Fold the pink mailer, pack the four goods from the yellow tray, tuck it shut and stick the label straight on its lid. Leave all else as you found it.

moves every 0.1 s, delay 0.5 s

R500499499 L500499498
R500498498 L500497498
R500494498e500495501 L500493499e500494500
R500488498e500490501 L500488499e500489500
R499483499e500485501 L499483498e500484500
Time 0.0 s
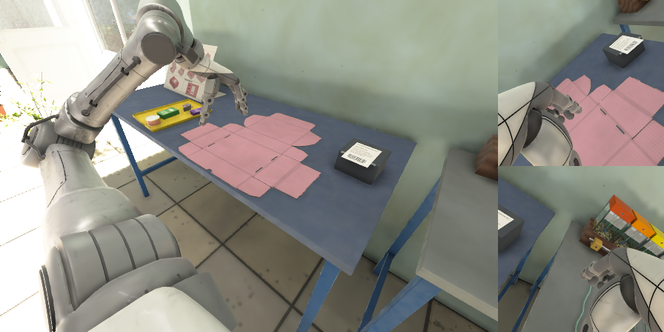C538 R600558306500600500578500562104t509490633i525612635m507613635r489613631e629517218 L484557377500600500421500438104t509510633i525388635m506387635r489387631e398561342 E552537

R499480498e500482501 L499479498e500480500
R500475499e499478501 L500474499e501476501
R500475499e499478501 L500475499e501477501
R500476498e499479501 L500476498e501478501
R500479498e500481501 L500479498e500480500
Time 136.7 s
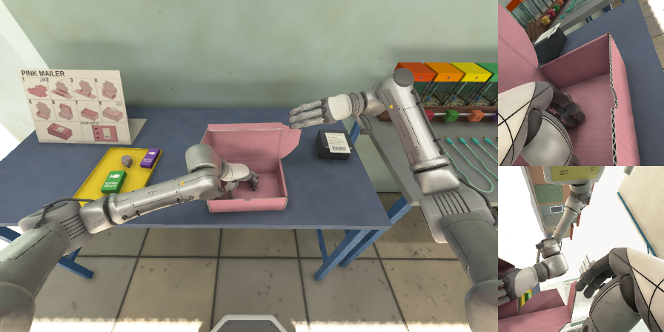C549 R537595378418551526447450431054t513516634i525587635m507586636r489586631e609600303 L494653354500600500414500448073t512492634i525404635m507403635r489403631e396609298 E500548

R498512499
hold
hold
R498499493
R497499485
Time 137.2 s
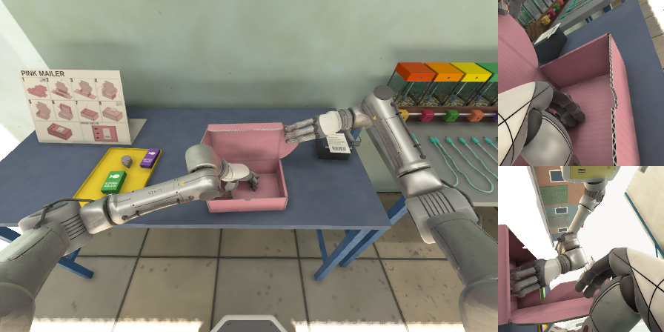C549 R537614381419552526447452430053t513516634i525586635m507586636r489586631e604604304 L494654354500600500414500448073t512492634i525404635m507403635r489403631e396609298 E500548

R496498477
R495499473
R491500472e511511481
R486500474
R480499479t501503499
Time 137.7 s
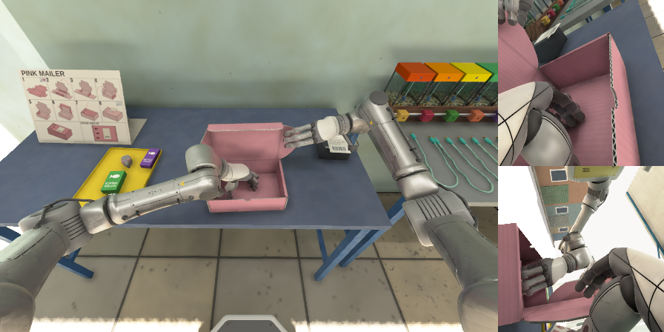C549 R536617380419552526447452431053t513516634i525586635m507586636r489586631e604606302 L494654354500600500414500448073t512492634i525404635m507403635r489403631e396609298 E500548

R475498485t501506499
R471497493t501508499
R470496500t502509500
R472497507t502509500
R476497509t502510500
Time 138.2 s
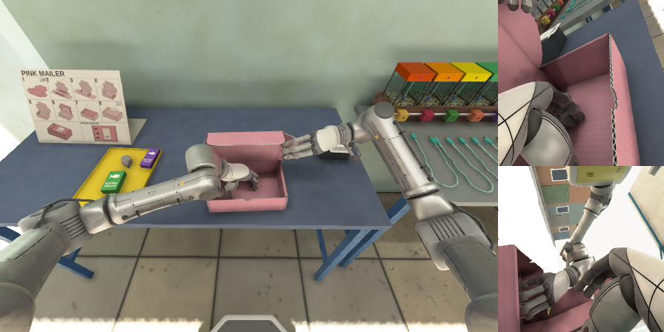C549 R533617367419553527446452431058t512511634i525586635m507586636r489586631e609612292 L494653354500600500414500448073t512493634i525404635m507403635r489403631e395609298 E500548

R485499508t501509500
R494499503500500500500
R506500496498503497500t500502500
R516500490496505494500
R521500487494508491500t500497500e528493485
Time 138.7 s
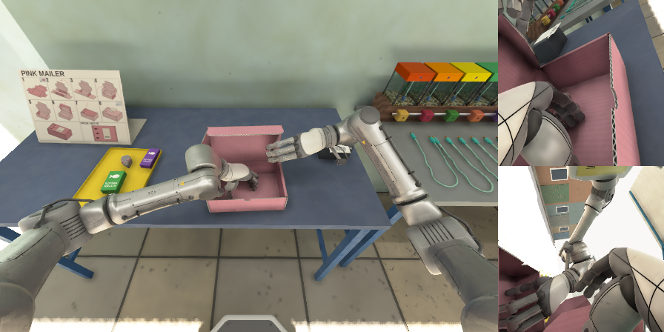C549 R520616364419553526446452431056t512513634i525586635m507586636r489586631e605615293 L494653355500600500414500448073t512493634i525404635m507403635r489403631e395609298 E500548

R521499488492511489500t499496500
R519499489492512489500t499496500
R516498491492512489500t499496500
R512498493494510491500
R508498495496507493500
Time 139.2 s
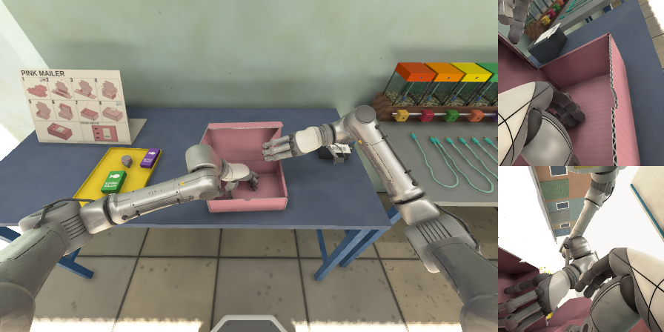C549 R520616364423557528442452434047t514522634i525586635m507586636r489587631e606614292 L494653354500600500414500448073t512492634i525404635m507403635r489403631e396609298 E500548

R504500497497504496500
hold
hold
hold
R499498500 L497507498
